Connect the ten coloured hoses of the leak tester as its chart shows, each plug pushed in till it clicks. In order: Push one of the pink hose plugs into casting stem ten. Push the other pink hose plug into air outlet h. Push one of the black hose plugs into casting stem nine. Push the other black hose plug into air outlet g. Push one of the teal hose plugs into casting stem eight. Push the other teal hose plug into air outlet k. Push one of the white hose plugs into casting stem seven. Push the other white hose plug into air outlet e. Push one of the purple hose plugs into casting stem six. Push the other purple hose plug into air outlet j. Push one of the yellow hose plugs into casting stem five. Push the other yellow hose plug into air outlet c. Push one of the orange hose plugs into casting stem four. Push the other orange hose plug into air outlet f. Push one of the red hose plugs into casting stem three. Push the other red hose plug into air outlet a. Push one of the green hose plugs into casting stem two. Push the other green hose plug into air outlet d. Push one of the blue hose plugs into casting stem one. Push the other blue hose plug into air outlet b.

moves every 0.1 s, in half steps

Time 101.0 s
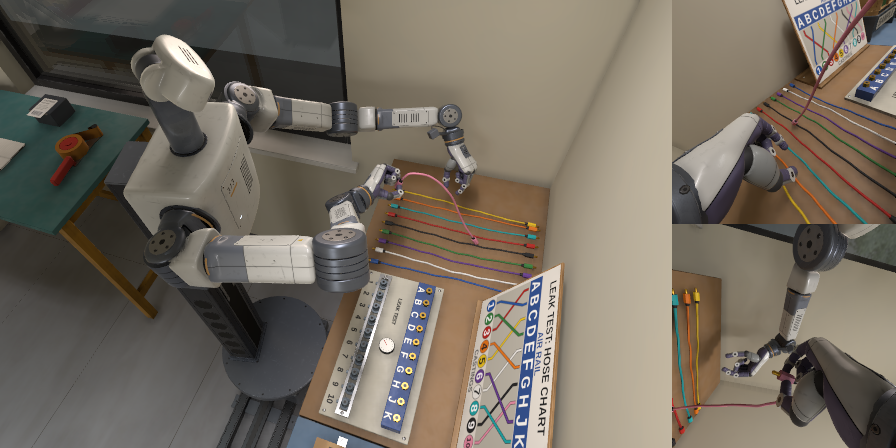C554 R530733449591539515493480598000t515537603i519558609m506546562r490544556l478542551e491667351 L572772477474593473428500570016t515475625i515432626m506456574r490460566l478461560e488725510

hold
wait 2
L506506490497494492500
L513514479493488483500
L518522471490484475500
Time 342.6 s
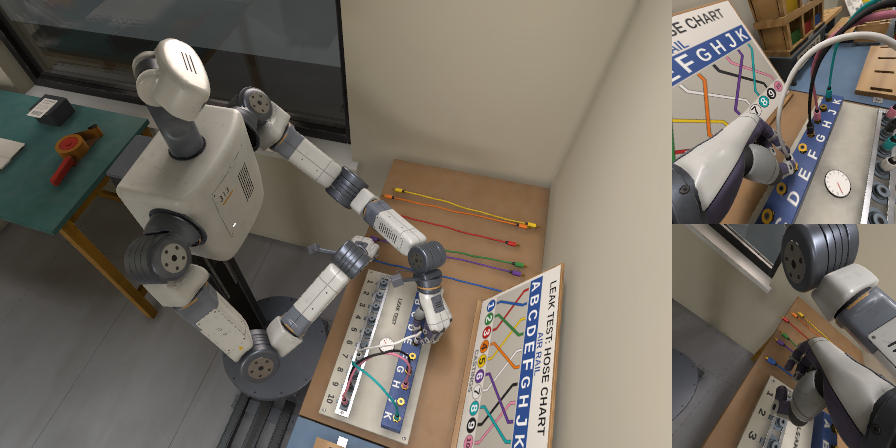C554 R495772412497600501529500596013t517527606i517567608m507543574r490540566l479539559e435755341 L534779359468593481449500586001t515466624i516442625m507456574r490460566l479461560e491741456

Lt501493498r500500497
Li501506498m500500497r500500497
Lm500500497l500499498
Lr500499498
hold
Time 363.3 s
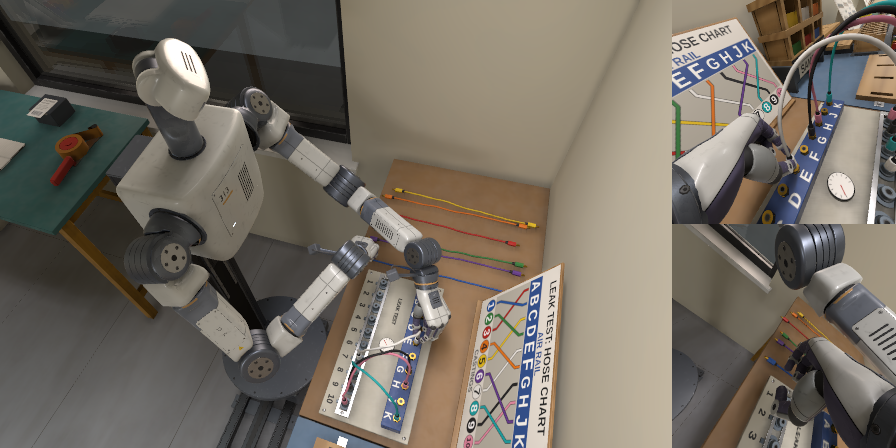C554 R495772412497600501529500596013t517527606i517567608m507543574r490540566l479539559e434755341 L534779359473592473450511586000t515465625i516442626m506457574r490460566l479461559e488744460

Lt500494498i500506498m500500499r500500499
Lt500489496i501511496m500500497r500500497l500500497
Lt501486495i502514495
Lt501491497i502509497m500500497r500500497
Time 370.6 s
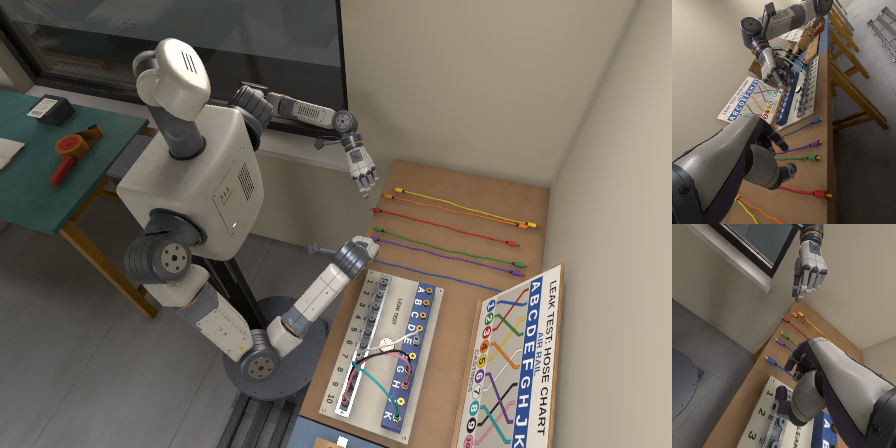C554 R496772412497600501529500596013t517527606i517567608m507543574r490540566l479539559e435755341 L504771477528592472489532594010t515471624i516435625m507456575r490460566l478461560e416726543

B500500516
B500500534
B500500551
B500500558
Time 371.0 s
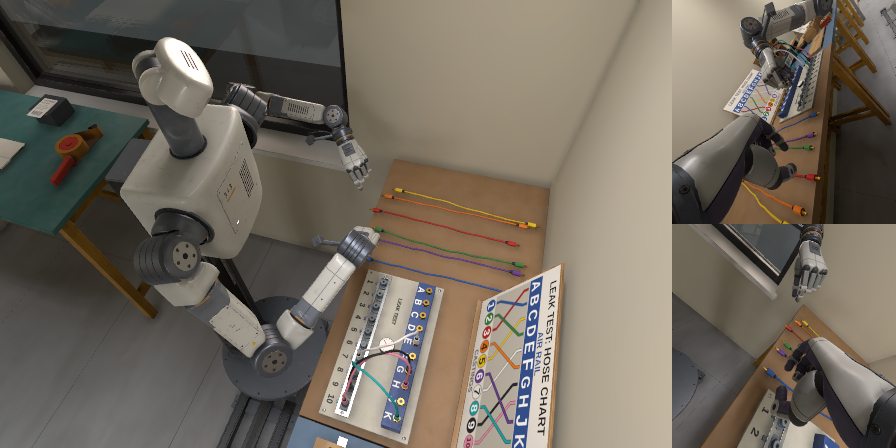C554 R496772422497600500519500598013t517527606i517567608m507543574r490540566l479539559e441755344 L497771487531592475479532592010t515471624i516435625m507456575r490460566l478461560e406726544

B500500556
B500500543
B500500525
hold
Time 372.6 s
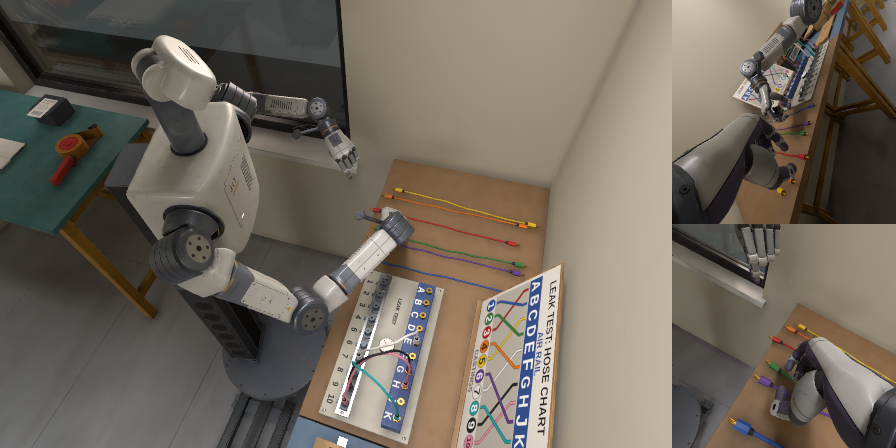C554 R514787448472596508528500596013t517527606i517567608m507543574r490540566l479539559e462750366 L490771497533592478469532590010t515471624i516435625m507456575r490460566l478461560e390726544

R521516516502508507500e517488515
R510506506
hold
hold
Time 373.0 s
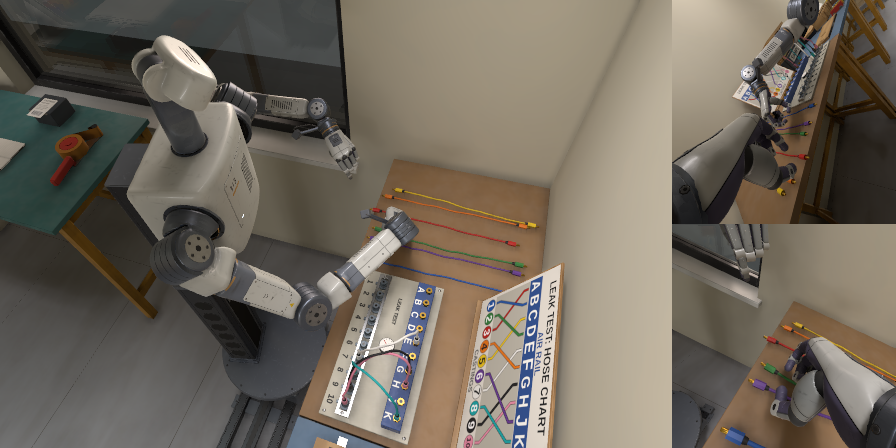C554 R516788450470595509530500595013t517527606i517567608m507543574r490540566l479539559e465748368 L490771497533592478469532590010t515471624i516435625m507456575r490460566l478461560e390726544

hold
R476514506
R454530513
R439540518
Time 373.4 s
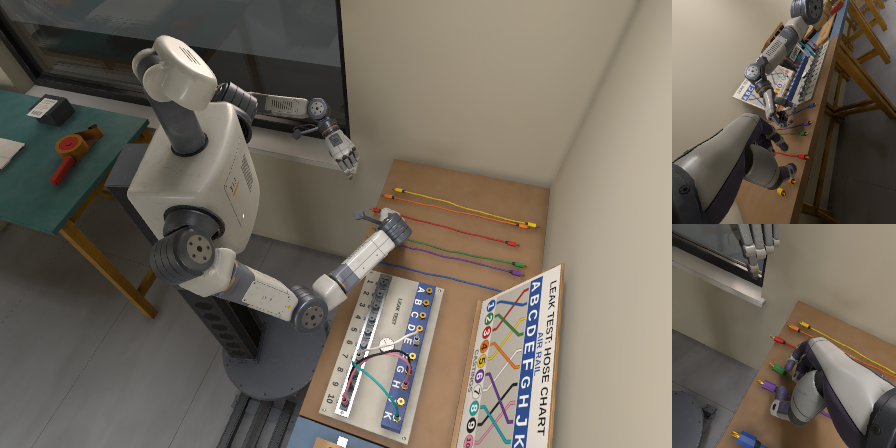C554 R510792451470595509530500595013t517527606i517567608m507543574r490540566l479539559e462750367 L490771497533592478469532590010t515471624i516435625m507456575r490460566l478461560e390726544

R443536519501500498500
R450536515
R460536512
R475536507
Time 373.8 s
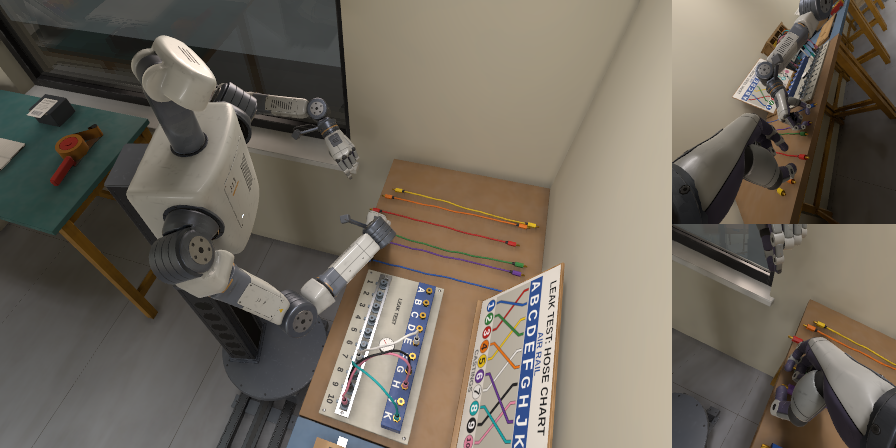C554 R502798454471595510530500595013t517527606i517567608m507543574r490540566l479539559e455755367 L490771497533592478469532590010t515471624i516435625m507456575r490460566l478461560e390726544

R489534504
R497530500
R503524500
R511514496
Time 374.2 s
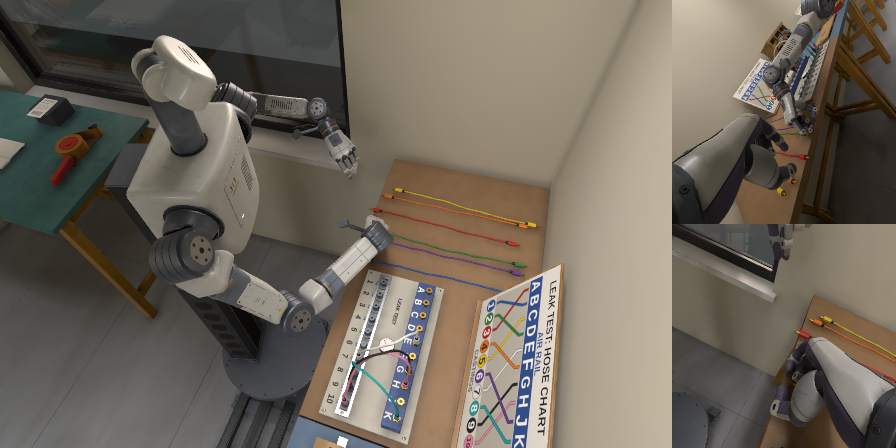C554 R501804454471595510530500595013t517527606i517567608m507543574r490540566l479539559e453756368 L490771497533592478469532590010t515471624i516435625m507456575r490460566l478461560e390726544

R522504493
R529500491
R529498491
R529500491
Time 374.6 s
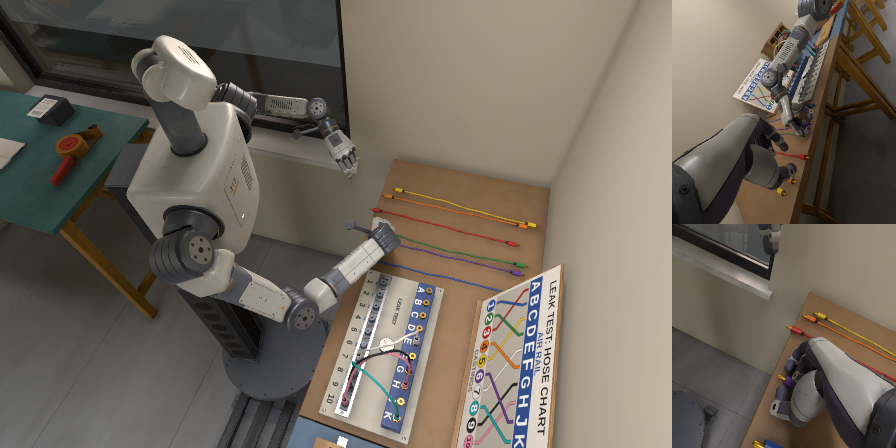C554 R506804453471595510530500595013t517527606i517567608m507543574r490540566l479539559e456754369 L490771497533592478469532590010t515471624i516435625m507456575r490460566l478461560e390726544

R526500491e522484496
R518504495i500499500e521486492
R510506495e515490489
R501506498e505496494
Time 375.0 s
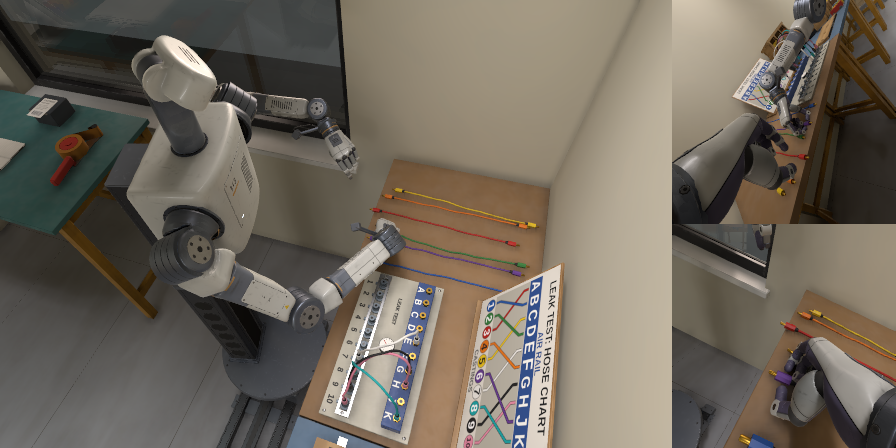C554 R509805452471595510530500595013t517527606i517566608m507543574r490540566l479539559e459752368 L490771497533592478469532590010t515471624i516435625m507456575r490460566l478461560e390726544

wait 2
Rt500500501
hold
Rt501504500i501495500 Lt500504500i499497500
Rt501505500
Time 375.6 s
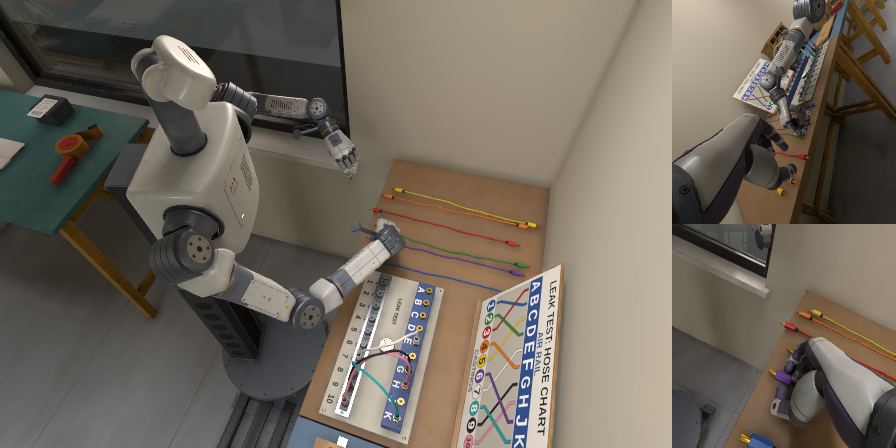C554 R509805451471595510530500595010t517529606i518564608m507543574r490540566l479539559e460752367 L490771497533592478469532590013t515473624i515433625m507456575r490460566l478461560e390726544

Ri500495500
Ri500495500
Ri500495500
Rt499498500i500495500
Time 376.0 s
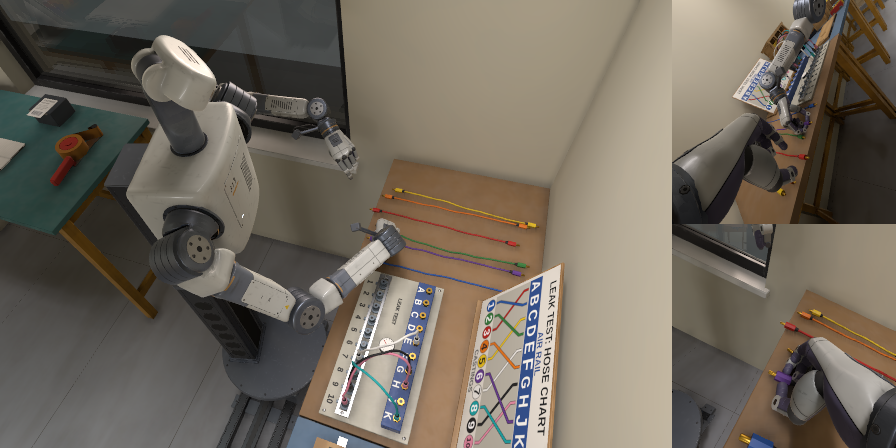C554 R509805451471595510530500595004t518532606i518559608m507543574r490540566l479539559e460752367 L490771497533592478469532590016t515475624i515432625m507456575r490460566l478461560e390726544

Rt500503499i501496498r500500499
Rt501514493i503487492m500500498r500500497l500500498
R500502500t503524486i505480485m500500497
Rt503524485i505480484m500500497r500500497l501500497
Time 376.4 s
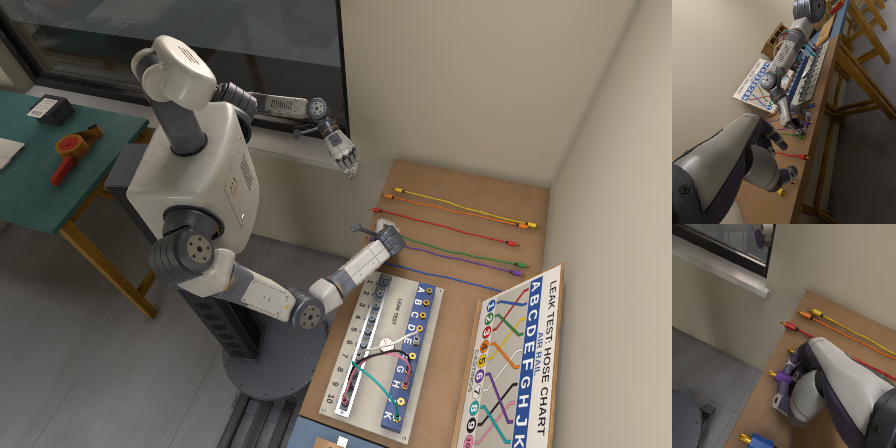C554 R509805451471595510530500595001t518534605i519556607m507543572r490540564l479539557e460752367 L490771497533592478469532590016t515475624i515432625m507456575r490460566l478461560e390726544

R500488500t502521489i504481488m500500497r500500497 L508500497
R500464500t502516492i503485492m500500497l501501498 L522500490500498503500
R502436494500498494500t501512494i502488494m500500497r500500497l500500498 L538500481499496504500
R505416486502494486500m500500497l500500498 L554500473498494506500
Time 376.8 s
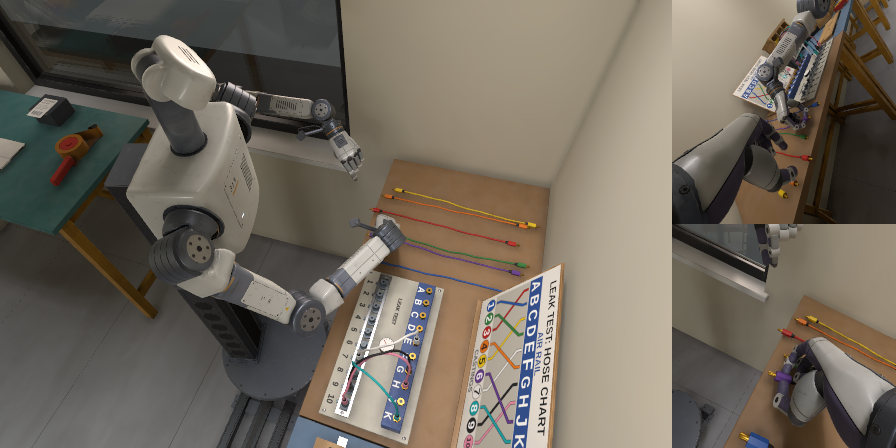C554 R509797451473596509530499596001t517535606i521557608m507543568r490540560l479540555e460751365 L495771495532592478467532589016t515475624i515432625m507456575r490460566l478461560e395727546

R506410476504490474500t502512494m500500497r500500497l500500498 L563500468499494507500
R507412468505486467500t503515492i499485490m500500497r500501497l500501498 L570500466498494509500
R508416464505484464500t504517490i499483488m500500497l500501498 L574500464498494509500
R509420463505484464500t504520488i500481486m500501498l500501498 L576500463498492509500
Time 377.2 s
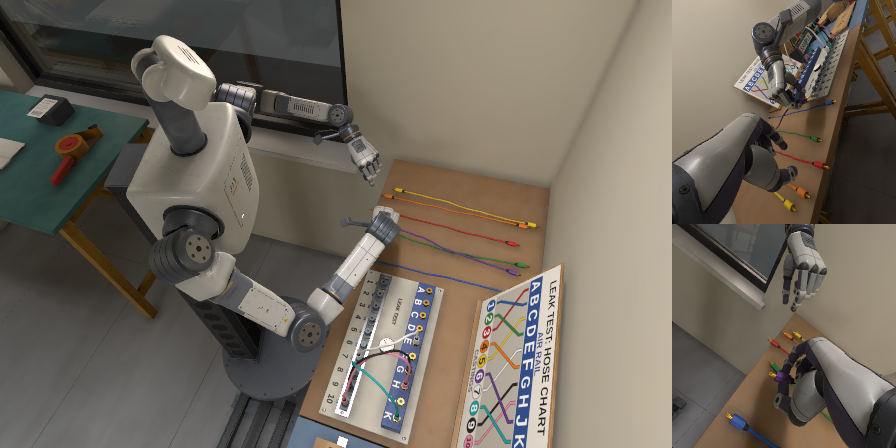C554 R511780445494599511519490598000t517535605i519557608m507543564r490541557l479541552e461750356 L509772488527594478462531587016t515475624i515432625m507456575r490460566l478461560e411729548

R509422463505484464500t504522486i503478484m500501498r499501499 L576498463499492507500
R509422463503482463500t504524484i505477482m500501499l500501499 L574498461499492507500
R509424463505482461500m500501499r500501499 L577500461499492507500
R507428461505484464500t504520488i504480486m500501498r500501498l500501499 L575500460498492509500
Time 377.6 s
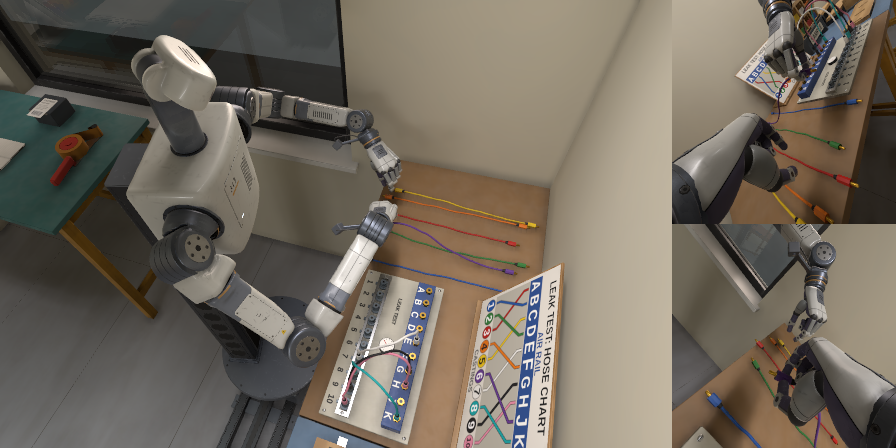C554 R514765438518597515505484599001t518535605i519557607m507545563r490542556l478542551e461747345 L524772481523595479455529585016t515475624i515432625m507456575r490460566l478461560e428734546

R507436461505484464500t503516492i503484490l500501498 L576500463498494509500
R509440463503484463500t502511494i502488493r500501498 L576500463498494509500
R509444463505484461500t502511494r500501499l501500500 L576500463499492507500
R509448463506484463500i501487492m500500501r500501500l500500501 L577498461498492506500
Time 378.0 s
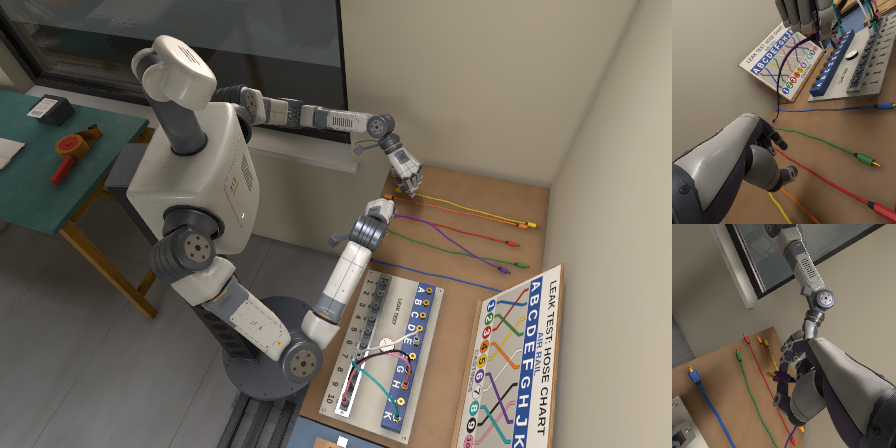C554 R517753430540589521490482598001t518535605i525556608m507545561r490543554l478543550e461744336 L538772473518596478450528582016t515475624i515432625m507456575r490460566l478461560e443739537

R509454463506482463500 L574498461499492507500
R510460461506482463500 L577500461498492509500
R510466461503484463500 L576500463498492509500
R510470461503484463500 L577500461499494507500
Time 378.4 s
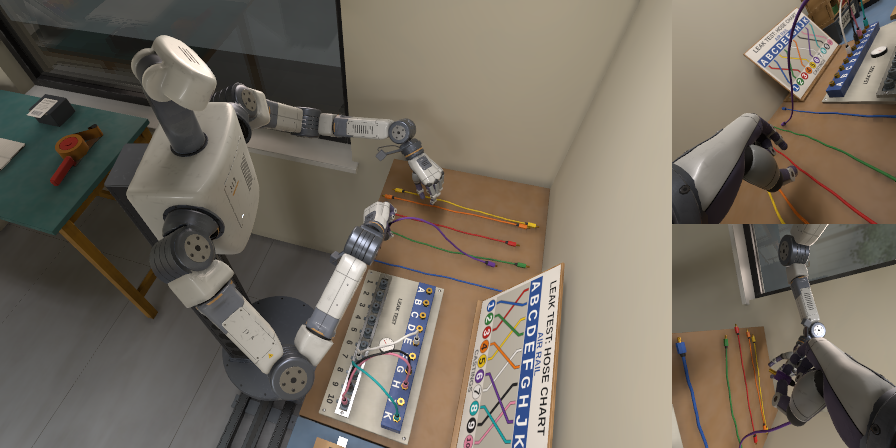C554 R519744423558576529474483595002t519535605i518557608m507545562r490543555l478543550e457741326 L553772466513597477444526579016t515475624i515432625m507456575r490460566l478461560e458741527

R510468461506484463500 L573500463499494507500
R510470461506484463500 L573500463499492507500
R510470461506484463500 L569500467499492507500
R512472462503484463500 L563500468498494506500
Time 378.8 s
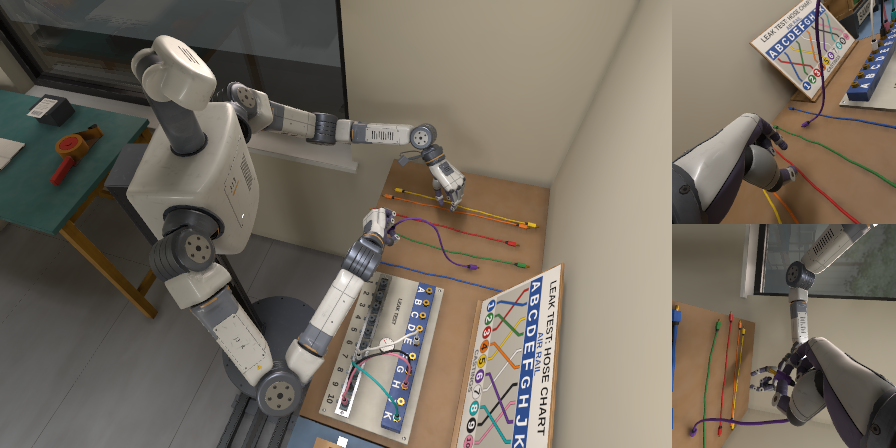C554 R522738416572558539460488591002t520535605i518557608m507545562r490543555l478543550e452739318 L567772459509597477440524576016t515475624i515432625m507456575r490460566l478461560e472739516

R512476465504486466500 L558500474499494504500
R510482471504486469500 L550500477499494504500
R508494475503488476500 L541498480500496503500
R506512481503490481500 L534500482500496503500
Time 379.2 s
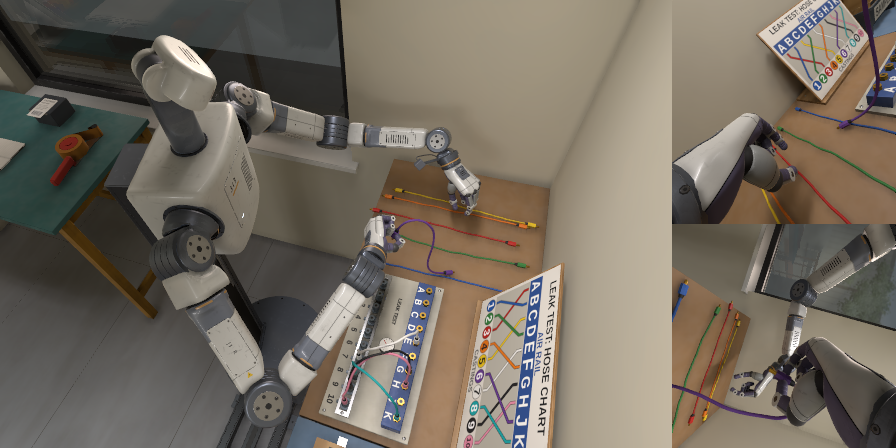C554 R524734411578543546451495587002t520535605i518557608m507545562r490543555l478543550e447737312 L576772454506597476437522574016t515475624i515432625m507456575r490460566l478461560e481736507

R505518486502494486500 L526500486500498503500
L514500493
R501504498
hold
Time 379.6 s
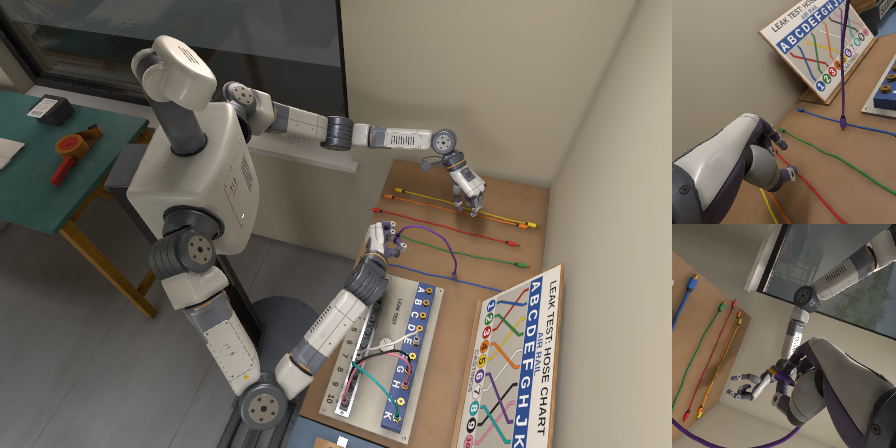C554 R524736409579538548449497586002t520535605i518557608m507545562r490543555l478543550e445738311 L579772453505597476436521574016t515475624i515432625m507456575r490460566l478461560e484733503

hold
Rt500511496r500500501l501499500
hold
hold
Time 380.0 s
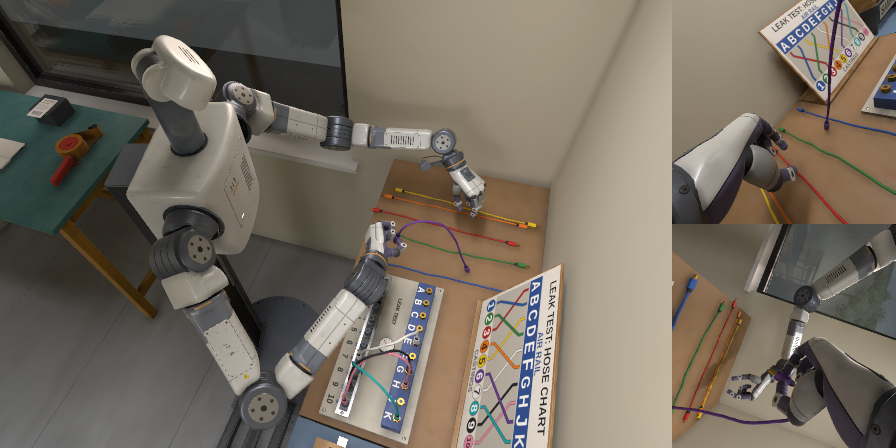C554 R524737409579538548449497586002t519534606i518557608m507545562r490543556l478542550e445738311 L578772453505597476436521574016t515475624i515432625m507456575r490460566l478461560e484734503

R498500499
hold
hold
hold
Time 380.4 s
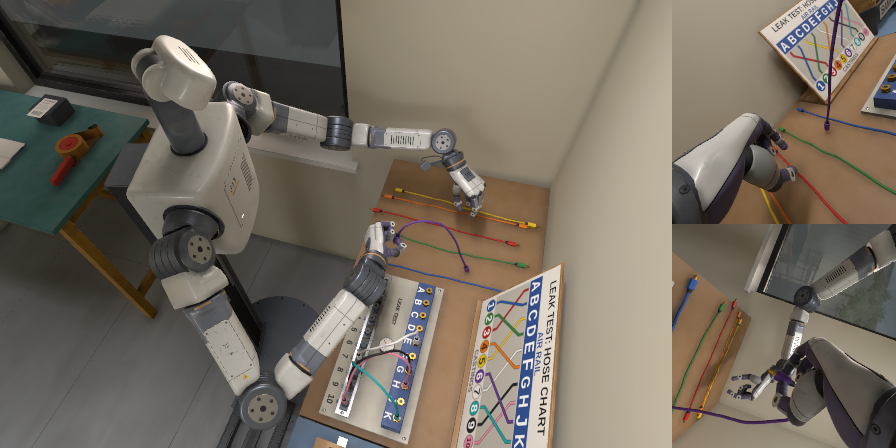C554 R524736409579538548449497586002t519534606i518557608m507545562r490543556l478542550e444738311 L578772453505597476436522574016t515475624i515432625m507456575r490460566l478461560e484734504

hold
hold
hold
hold
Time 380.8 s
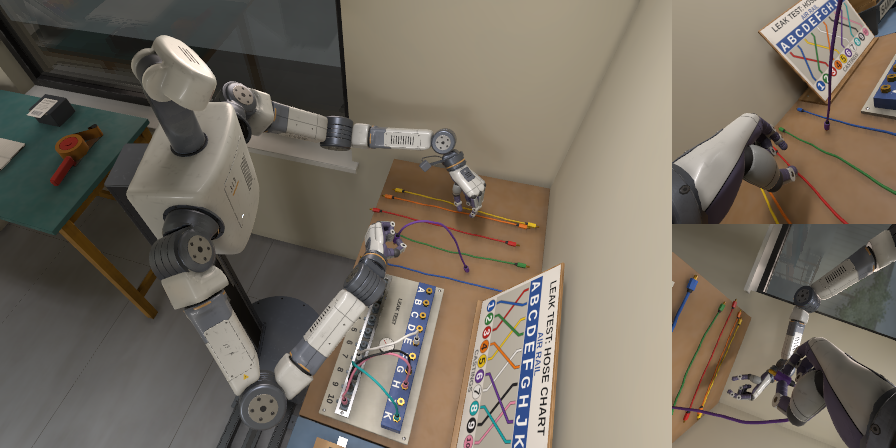C554 R524737409579538548449497586002t519534606i518557608m507545562r490543556l478542550e444738311 L578772453505597476436522574016t515475624i515432625m507456575r490460566l478461560e484734504

hold
hold
hold
hold
